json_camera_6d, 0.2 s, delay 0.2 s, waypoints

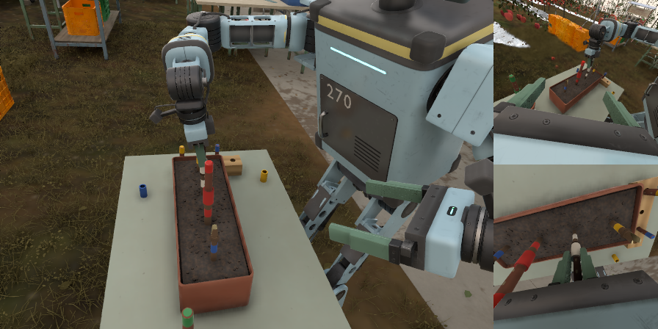R -116 -14 808, 8 78 62, -22 -60 77, 18. L 153 60 428, -75 -13 65, 63 -42 65, 110. Base. Camera 706, 9 -80 -59
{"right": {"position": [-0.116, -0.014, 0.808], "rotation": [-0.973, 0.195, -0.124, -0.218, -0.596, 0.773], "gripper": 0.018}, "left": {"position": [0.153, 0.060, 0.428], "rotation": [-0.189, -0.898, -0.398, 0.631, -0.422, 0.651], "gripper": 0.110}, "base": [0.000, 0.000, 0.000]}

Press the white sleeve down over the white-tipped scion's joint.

{"right": {"position": [-0.115, -0.011, 0.809], "rotation": [-0.973, 0.194, -0.127, -0.220, -0.594, 0.774], "gripper": 0.008}, "left": {"position": [0.153, 0.060, 0.428], "rotation": [-0.189, -0.898, -0.397, 0.630, -0.421, 0.652], "gripper": 0.110}, "base": [0.000, 0.000, 0.001]}
